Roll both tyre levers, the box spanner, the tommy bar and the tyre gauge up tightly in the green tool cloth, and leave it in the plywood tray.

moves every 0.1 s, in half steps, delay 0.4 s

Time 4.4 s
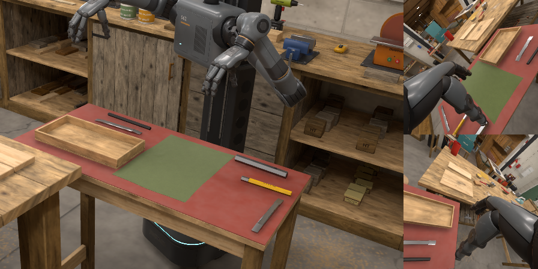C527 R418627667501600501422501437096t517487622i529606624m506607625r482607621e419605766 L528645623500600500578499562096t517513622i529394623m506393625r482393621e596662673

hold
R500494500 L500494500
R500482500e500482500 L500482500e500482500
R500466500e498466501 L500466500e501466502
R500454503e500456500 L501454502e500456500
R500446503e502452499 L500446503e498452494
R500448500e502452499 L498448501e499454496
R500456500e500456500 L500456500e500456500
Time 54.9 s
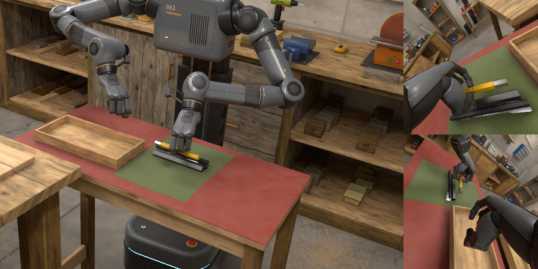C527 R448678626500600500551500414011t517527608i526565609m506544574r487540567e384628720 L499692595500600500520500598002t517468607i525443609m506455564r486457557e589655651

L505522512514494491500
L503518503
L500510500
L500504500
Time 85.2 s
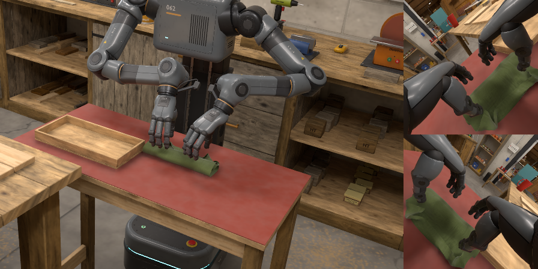C527 R489687610507600496477498403068t517504623i527589625m506589624r484589621e424659694 L514687596492600504569502572068t517495624i527411625m506411625r484411621e608646663

R496534493e497500503 L487534503
R499532496 L491536502
R499532498 L496534501
R501530502 L500532500
R501528502 L500528500
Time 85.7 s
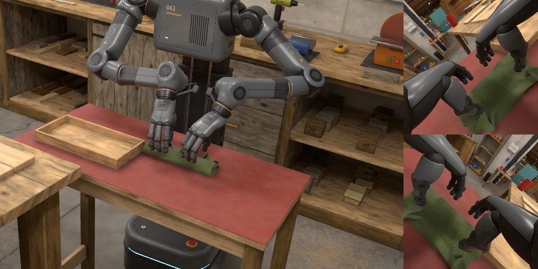C527 R489691608508600496477498403068t517504623i527589625m506589624r484589621e424660694 L513691596493600505569502572068t517495624i527411625m506411625r484411621e607647663

R500524500 L500526500
R499514498 L500516500
hold
R500506500
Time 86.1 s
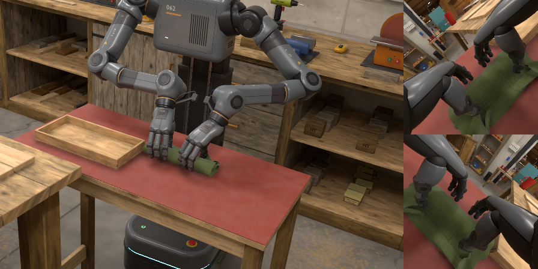C527 R489697608508600496477498403068t517504623i527589625m506589624r484589621e424661695 L512697597492600504569502572068t517495624i527411625m506411625r484411621e605650664

hold
Rt500505501i500497500m500497500r500497500 L500506500498500501500t500496500i500501500m500503500r500502500
Rt500507500i499495500m500495500r500495500 Lt500494500i500504500m500505500r500504500
Ri499495500 Lt500494500m500505500r500505500
Rt500506500i500495500m500495500r500495500 L502506499t500494500i500503500m500505500r500505500
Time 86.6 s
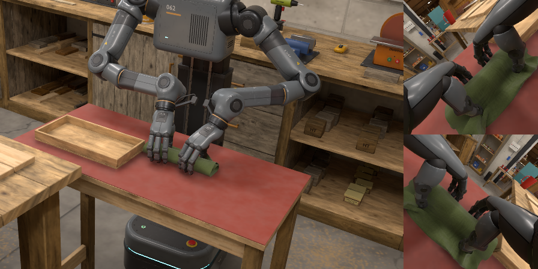C527 R489700608508600496477498403068t517504623i527589625m506589624r484589621e424661696 L512700597493600504569502572068t517496624i527411625m506411625r484411621e605651665

Rt500506500i500495500m500495500r500495500 Lt500494500i500504500m500505500r500505500
Ri500495500m500495500r500495500 Li500504500m500505500r500505500
Rt500506500i500495500m500495500r500495500 Lt500494501i500504500m500505500r500505500
Rt500506500i500495500m500495500r500495500 Li500504500m500505500r500505500
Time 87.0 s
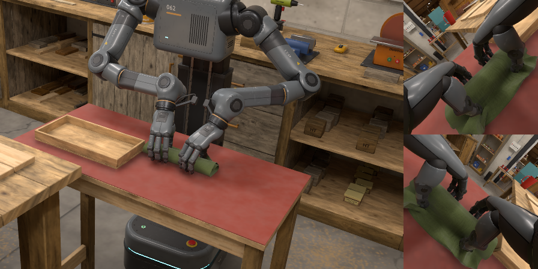C527 R489700608508600496477498403061t517507623i527584625m506585624r484585621e424661696 L512700597493600504569503572063t517494623i527414625m506415625r484414621e605652665

Ri500495500m500495500r500495500 Lt500495500i500505500m500505500r500505500
Rt500505500i500495500m500495500r500495500 Li500505500m500505500r500505500
Ri500495500m500495500r500495500 Li500505500m500505500r500505500
Rt500505500i499495500m500495500r500495500 Lt500495500i499506500m500505500r500506500
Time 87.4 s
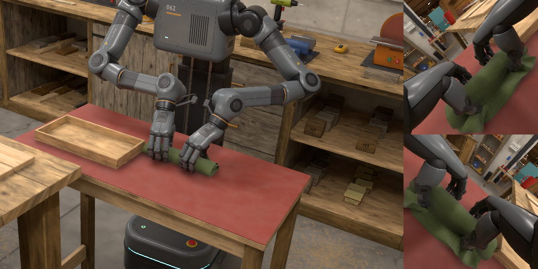C527 R489700608508600496477498403051t517511623i526579625m506579624r485579621e424661696 L512700597493600504569502572054t517491624i527419625m506421625r485421621e605651665

Ri499494500m500495500r500495500 Lt500494500i499506500m500505500r500506500
Rt500506500m500495500r500495500 Li499506499m500505500r500506500
Rt500501500i500498499m500495500r500495500 Lt500499500i499507499m500506500r501506500
Rm500495500r500495500 Li499508499m500506499r501506500
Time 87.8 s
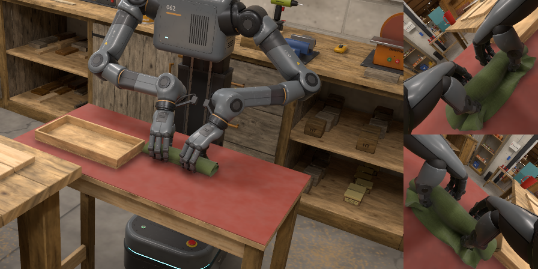C527 R489700608508600496477498403045t517513623i526576625m506573624r485573621e424661696 L512700597493600504569503572046t517488623i526423625m506428625r485427621e605651665

Rm500494499r500495500 Li500502500m500507499r501506500
Rm500494500r500495500 Lm500507499r501506500
Ri500501500r500495500 Lr501506500
Rm500494499r501494500 Lm500507499r501506499
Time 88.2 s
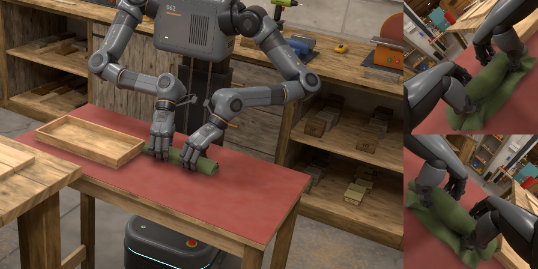C527 R489700608508600496477498403044t517512623i526575625m506569625r486566621e424661696 L512700597492600503569503572044t517489624i526426625m506431625r486435621e605652665

Rm500494499r501494499 Lm500507499r501507499
Rm500494499r501493499 Lm500507499r501508499
Rr501493499 Lm500507499
Rm500494499r500498499 Lm500507499r500503499
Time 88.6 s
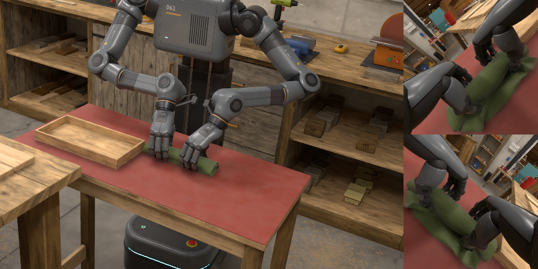C527 R489700608508600495477497403043t517511623i526574624m506566625r486562622e424661696 L511700596492600503570503572043t517490624i526427625m506434625r486440622e605652665

Li500502500m500503499r500497498
Rm500494499 Lt500484499i499507498m500505497
Rt500514500i500496500m500496499r500504499 Lt501474497i499513497m500508496
Rt501524497i499491498m500494497 Lt502467494i499515496m500511496r500501499
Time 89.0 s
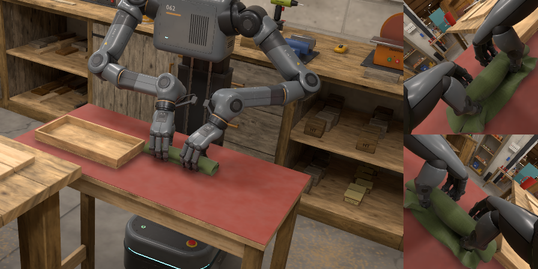C527 R489700608508600495477497403044t517509623i526575624m506564625r486559622e424661696 L511700596492600503570504572044t517492624i526427625m506437626r487443623e605652665

Rt502532494i499486497m500491496 Lr500503499
Rt502532494i499488498m500489496r500497499 Li499515496m500513496
Rm500488496r500497499
Rm500487496 Lt501469494i499516496
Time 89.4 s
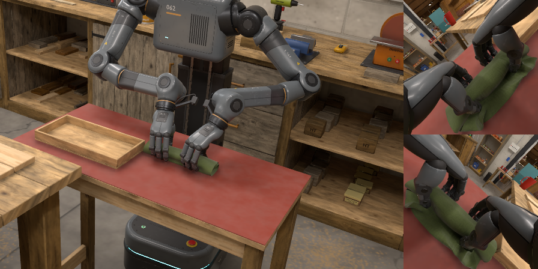C527 R489700608508600495477497403042t517510624i526573624m506564625r486561621e424661696 L512700597492600503570503572040t517489624i526430624m506436625r486440621e605652665

Rt501531493i499487497r500498500 Lt500469494m500514495
Rm500486496
hold
Rr500497499 Li499516496
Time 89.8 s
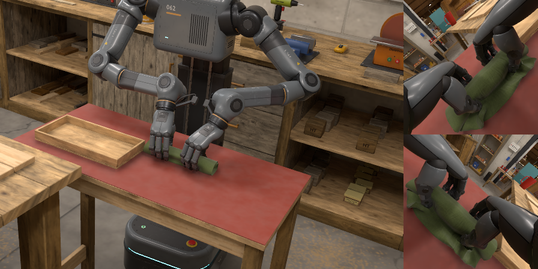C527 R489700608508600495477497403038t518514624i526571624m506566625r486561620e424661696 L512700597492600503569504572038t519488624i526430624m506436626r486441621e605652665

Ri499486497
hold
Rt501531493
Ri499486496m500486496 Lt500469493
Lm500514495
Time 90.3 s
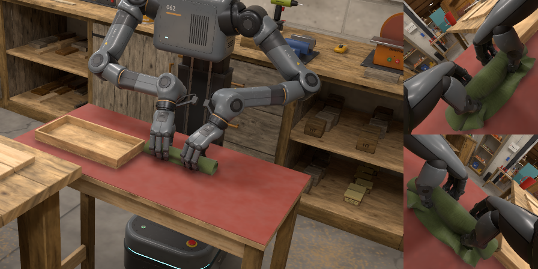C527 R489700608508600495477497403037t518514624i526571625m506565625r486561621e424661696 L512700597492600503569504572037t519487624i526430625m506436626r486441621e605652666

hold
hold
hold
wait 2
Lr500503499
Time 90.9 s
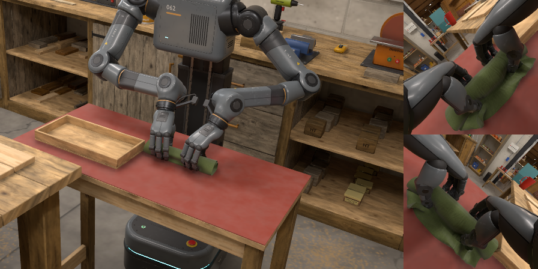C527 R489700608508600495477497403037t518515624i526570625m506565626r486561621e424661696 L512700597492600503569504572037t519487623i526430625m506436626r486441621e605652665

R497506500 L502506499
R497496500 L502494499
R497480500 L502478499
R497452500t501531493m500486495 L502450499i499517495
R498426501t501531493m500485495e492482481 L500426500m500515494
R498414504i499485496 L498416501
R490414503 L491416502
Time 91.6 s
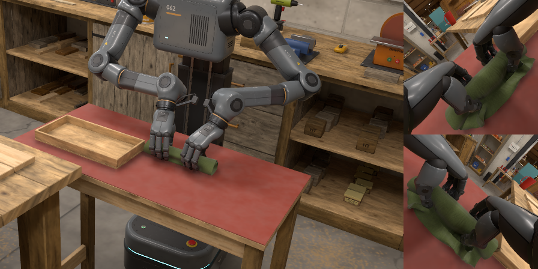C527 R489699608508600496477497403036t518515624i526571625m506565626r486561621e424661696 L512699597492600504569503572036t520486623i526430625m506436626r486441621e605652665

R469426503m500485494 L470426502
R441442505 L443440503t500470494
R416466505 L419466505
R403486505e440488540 L406486506
